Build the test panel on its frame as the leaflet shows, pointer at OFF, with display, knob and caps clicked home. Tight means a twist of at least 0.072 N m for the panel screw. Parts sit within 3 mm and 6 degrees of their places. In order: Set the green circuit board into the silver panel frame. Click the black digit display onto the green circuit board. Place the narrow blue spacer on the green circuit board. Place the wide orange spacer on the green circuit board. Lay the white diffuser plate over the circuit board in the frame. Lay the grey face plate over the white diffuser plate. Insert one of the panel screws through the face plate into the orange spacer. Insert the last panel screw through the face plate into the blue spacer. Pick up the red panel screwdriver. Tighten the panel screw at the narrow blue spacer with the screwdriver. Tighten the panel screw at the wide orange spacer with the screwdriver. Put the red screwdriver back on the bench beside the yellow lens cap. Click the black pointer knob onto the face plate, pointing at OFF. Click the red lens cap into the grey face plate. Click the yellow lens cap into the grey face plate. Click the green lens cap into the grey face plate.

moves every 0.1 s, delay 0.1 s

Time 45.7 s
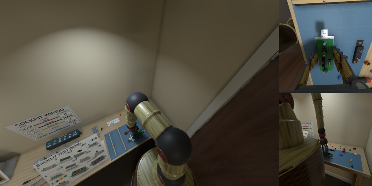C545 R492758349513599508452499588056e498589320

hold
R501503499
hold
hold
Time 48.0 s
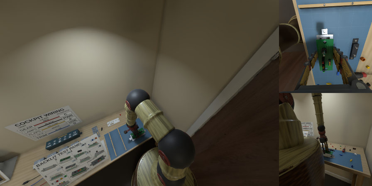C545 R492751349514599508452500588055e500583318

R502507499
R501508499
R501505499
R501502499
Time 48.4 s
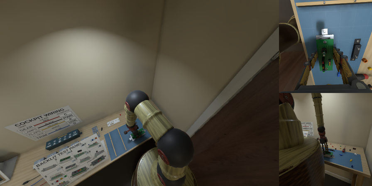C545 R492754349515599507452500588056e499585318

hold
hold
R501504499
R501510499
R502512499
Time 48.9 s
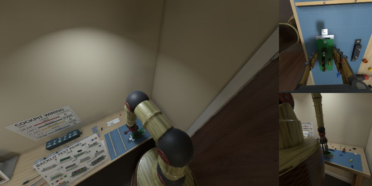C545 R492755349514599508452500588055e499587319

R502508500
hold
R501503500
hold
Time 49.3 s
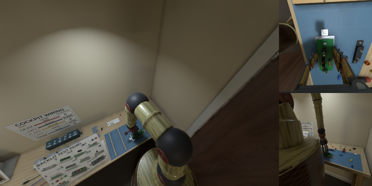C545 R492758349513599508452499588056e499590320

hold
R501502500
R501500500
hold
hold
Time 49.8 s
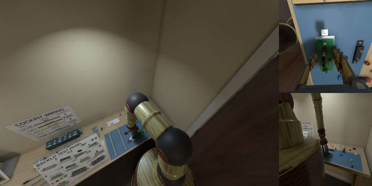C545 R492758349514599508452500588056e499590320

hold
R500500499
R501500499
R501500499500501500500
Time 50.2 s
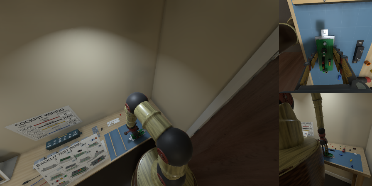C545 R492758349514599508452500588055e499590319

R502501499
R502501499500500499500
R503501500
R502501500
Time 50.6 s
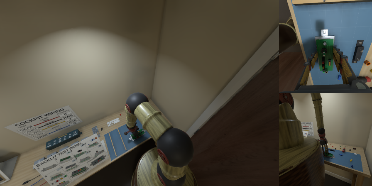C545 R492758349514599508452499588055e499590319

R502501501
R501501500
hold
R501502499
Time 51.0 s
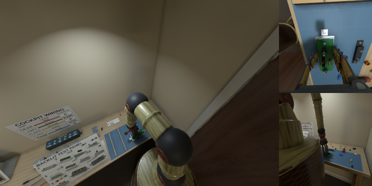C545 R492758349514599508452500588055e499590319

hold
R502503499
hold
hold
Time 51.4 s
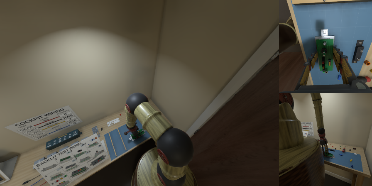C545 R492758349514599508452499588055e499590319

R502502499
R501500500
hold
R501500501
R501500500500500500500
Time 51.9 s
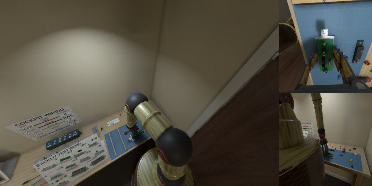C545 R492758349514599508452500588055e499590319

R500500499
R501500498
R501500498500501500500
R502500498
R503500498
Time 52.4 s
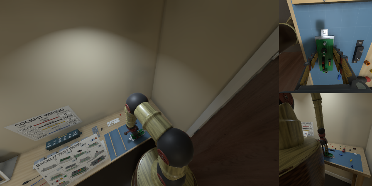C545 R492758349514599508453499588056e499590318

R503500500499499499500
hold
R502500501
R501501501500501500500
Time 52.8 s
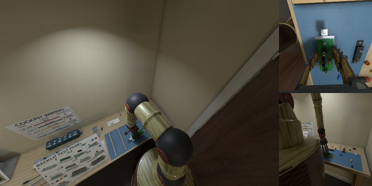C545 R493758349514599508452500588056e499590319

R500501500
R500501499
R500500498500500499500
R501500497
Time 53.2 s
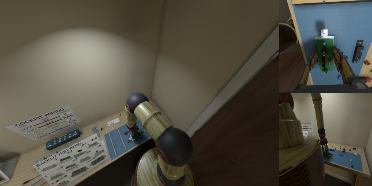C545 R492758349514599508452499588056e499590319

R502501498
R504501498499501500500
R504501500
R503501500499500499500
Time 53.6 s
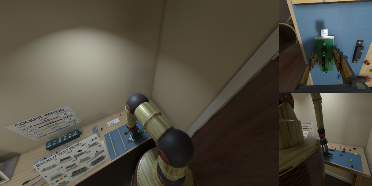C545 R492758349514599508453499588056e499590318

R502501500
R501502499
hold
R501503499
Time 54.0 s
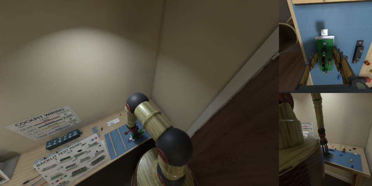C545 R492758349514599508452500588056e499590319

hold
hold
R502502499
R502500499
R501500500
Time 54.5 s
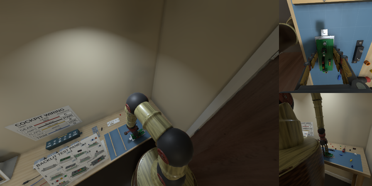C545 R492758349514599508452499588056e499590319

R500500501
R500500500
R500500499
R500500498
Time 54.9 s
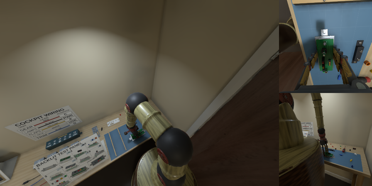C545 R492758349514599508452500588056e498590319

R501500497500501500500
R503500497
R503500498
R503500500499499499500
